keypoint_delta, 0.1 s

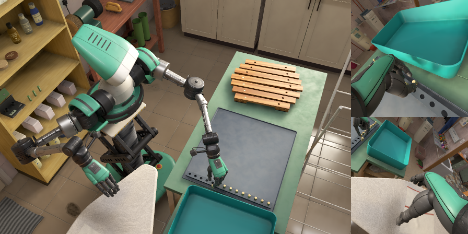R -356 1178 634, 0 100 0, 80 0 -60, 96, tips 15 -12 123, 21 106 124, 4 106 125, -12 107 122, -28 104 102. L 94 1386 731, -17 98 -10, -50 0 87, 10, tips 15 -29 124, 15 -64 126, 6 -44 74, -10 -40 66, -22 -39 60. Base. Camera 1449, -5 77 63, 100 6 0

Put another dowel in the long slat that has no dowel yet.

R500500500t500500500i500500500m500500500r500500500l500500500 L503516499502501496498501504t500500500i499500500m499500500r500500500l500500500 B500500500
